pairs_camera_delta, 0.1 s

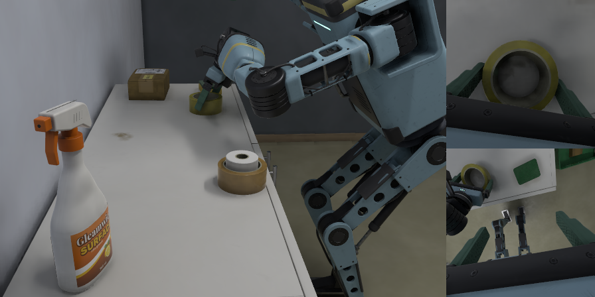R 27 -492 1467, -1 92 39, -8 -39 92, 110. L -52 -149 1427, -42 77 49, 35 -36 87, 110. Camera 453, 1 -92 -39

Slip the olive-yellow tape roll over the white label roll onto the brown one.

R: position x=+0 y=+0 z=+0 | L: position x=-3 y=+5 z=+4 rotation rx=+0.0 ry=+0.0 rz=+0.1 grip=-40
